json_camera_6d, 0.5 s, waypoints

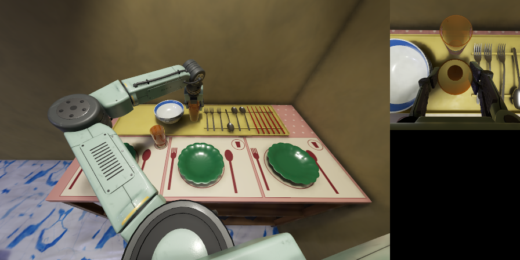R -6 -132 713, 0 33 94, 100 0 0, 62. Base. Head -14 47. Camera 533, 0 -68 -73
{"arm": {"position": [-0.006, -0.132, 0.713], "rotation": [0.001, -0.945, 0.328, 1.000, 0.000, -0.004], "gripper": 0.062}, "base": [0.000, 0.000, 0.000], "head": [-0.245, 0.821]}

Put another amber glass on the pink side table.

{"arm": {"position": [0.046, -0.133, 0.652], "rotation": [0.000, -0.945, 0.328, 1.000, -0.001, -0.003], "gripper": 0.053}, "base": [0.000, 0.000, 0.000], "head": [-0.246, 0.821]}
